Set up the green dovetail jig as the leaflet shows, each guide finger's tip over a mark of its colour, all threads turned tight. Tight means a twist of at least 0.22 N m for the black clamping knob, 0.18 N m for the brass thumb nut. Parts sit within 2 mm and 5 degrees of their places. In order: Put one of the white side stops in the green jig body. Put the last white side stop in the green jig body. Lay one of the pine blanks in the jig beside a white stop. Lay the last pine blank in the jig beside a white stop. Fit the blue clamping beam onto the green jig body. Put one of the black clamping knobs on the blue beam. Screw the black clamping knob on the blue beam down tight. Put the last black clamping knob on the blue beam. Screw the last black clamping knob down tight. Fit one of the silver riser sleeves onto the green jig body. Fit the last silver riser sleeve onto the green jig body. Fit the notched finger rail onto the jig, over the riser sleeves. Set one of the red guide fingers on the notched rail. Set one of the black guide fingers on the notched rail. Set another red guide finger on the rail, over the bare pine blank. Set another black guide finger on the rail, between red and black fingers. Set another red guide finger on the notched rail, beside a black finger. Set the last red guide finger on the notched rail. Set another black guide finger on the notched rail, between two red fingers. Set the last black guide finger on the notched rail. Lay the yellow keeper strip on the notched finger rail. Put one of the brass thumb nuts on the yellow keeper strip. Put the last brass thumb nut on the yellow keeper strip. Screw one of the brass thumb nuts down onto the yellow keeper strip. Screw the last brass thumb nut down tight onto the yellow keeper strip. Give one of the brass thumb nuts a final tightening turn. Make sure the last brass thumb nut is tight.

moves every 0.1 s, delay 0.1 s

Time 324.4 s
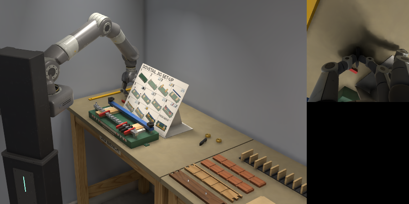C523 R468752851500600500596500471003t500485675i530611668m500511677r470609670e435622780

R500491500
R500491500
R500493500
R500496500
R500498500
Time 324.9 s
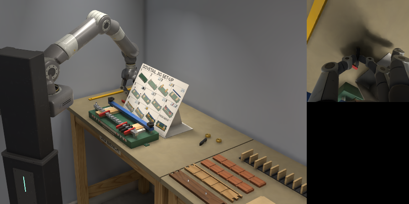C523 R468747851500600500596500471003t500485675i530606672m500511677r470605672e434619779

hold
hold
R504499507501493500500
R509498515502485500500e509513500
R513499522502479499500
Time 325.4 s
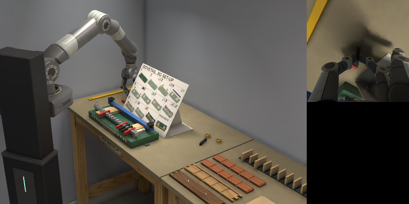C523 R469747852500600500597500475003t500485675i530606672m500511677r470605672e434620779

R515500525502475499500
R514500525502472499500
R512500521502471498500
R507500513502471497500
R502500504502471497500
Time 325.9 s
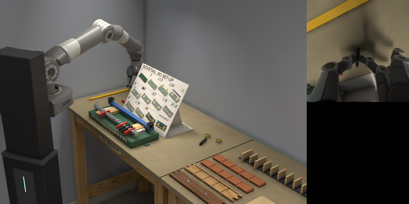C523 R476746865501600504597498524003t500485675i530606672m500511677r470605672e438633782

R500500498502471497500
R497500494502472498500
R490501485501472498500
R484503477501473497500e510475479
R484502475501476497500
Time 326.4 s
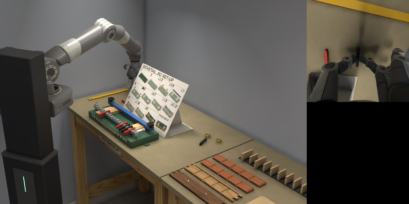C523 R475747863502600508569493572003t500485675i530606672m500511677r470605672e441628778

R487503477501479498500
R490506483501484498500
R492508488500488499500
R495509493499493500500
R498509497
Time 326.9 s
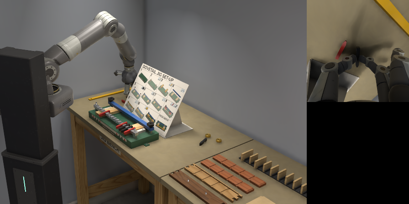C523 R468749852504599511538488592003t500485675i530606672m500511677r470605672e444619770

R499507499
R500506500500500500500
hold
hold
Rt500511495i500501499m500481491r500501499
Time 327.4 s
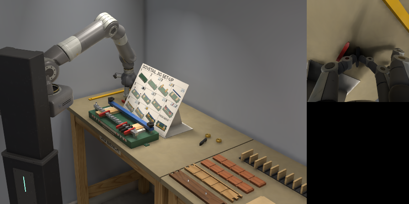C523 R467753851504599511536489593003t500485675i530606672m500511677r470605672e445621770

R501502499t500499500i500501500m500499500r500501500
Rt500498500m500501500
Rt500497500i500502499m500502499r500502499
Rt500496500i500501500m500502499
Rt500495501i500501500m500503500r500501500
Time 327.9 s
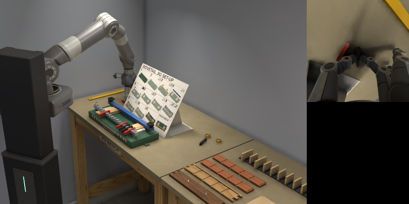C523 R468753851503599511536489593008t500484674i530606671m500515678r470606672e445621770

Rt500494501i500501500m500503500r500501499
Rt500494502m500502500
R500497500t500493502
R499491500
R500485500t500497501i500504498m500501500r500508495
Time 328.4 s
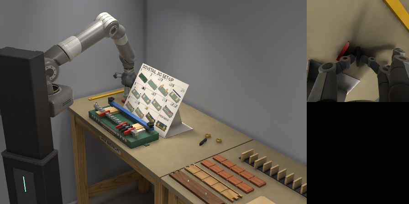C523 R468752851504599510536489593016t500478675i530607671m500518678r470602674e445621770

R500482500t500501500i500508494r500510493
R500486500i500508494m500501500r500515489
R500494500500500500500t500501500i500511491m500501500r500510492
Ri500511491r500517487
Ri500509493
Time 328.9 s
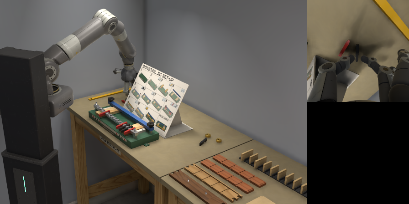C523 R468746851504599511535489593018t500478675i530617663m500519678r470611668e443616768

hold
R497499501498495501500t500491500i500502498m500510500r500505496
R493496503495487504500t500482500m500518500r500504496
R490496505493480507500t500475500m500524500r500502498e509520503
R489498506492474509500t500478500m500521500e509529507
